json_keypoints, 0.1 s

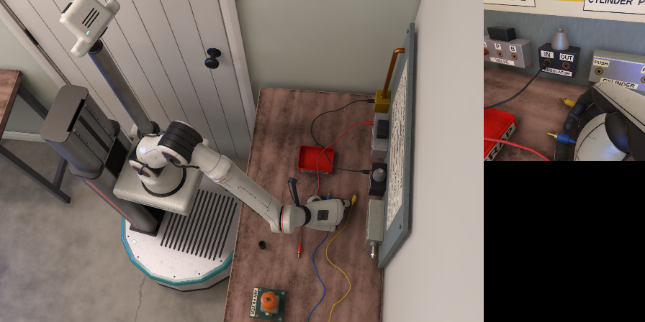R 664 66 -1, -7 51 -86, 99 13 0, 11, tips 24 44 155, 25 90 157, 9 62 105, -14 57 93, -30 56 85. Base. Camera 727 -517 1739, -21 34 -92, 95 29 -11
{"arm": {"points": [672.1, 4.8, 102.1, 648.9, 63.9, -0.9, 679.4, 68.0, -0.8], "thumb": [24.3, 43.7, 154.8], "index": [25.1, 89.9, 156.8], "middle": [9.0, 61.8, 105.0], "ring": [-14.0, 56.9, 93.5], "little": [-30.4, 55.5, 84.5]}, "base": [0.0, 0.0, 0.000]}

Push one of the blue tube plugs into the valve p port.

{"arm": {"points": [672.0, 4.5, 102.6, 650.2, 63.8, -0.4, 678.3, 67.5, -0.3], "thumb": [24.3, 46.7, 154.8], "index": [25.1, 86.9, 156.8], "middle": [8.8, 62.3, 104.3], "ring": [-14.2, 56.9, 93.1], "little": [-29.8, 55.4, 84.6]}}
